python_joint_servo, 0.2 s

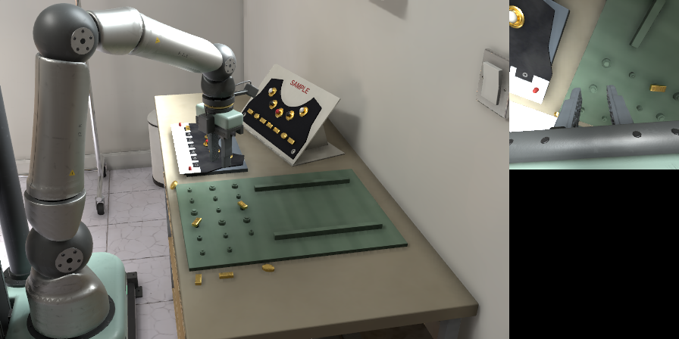R joints -23 5 14 111 -1 64 7, 370 243 81, 0 0 -100, 50 -86 0, 32. Torso joints 320. Camera 213 -959 671, 17 87 -45, 98 -19 0
arm.servo_j([-0.400, 0.084, 0.248, 1.936, -0.023, 1.122, 0.128])
arm.gripper.move(0.032)
torso.move(0.320)

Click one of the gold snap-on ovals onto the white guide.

arm.servo_j([-0.311, 0.018, 0.189, 2.012, -0.003, 1.111, -0.141])
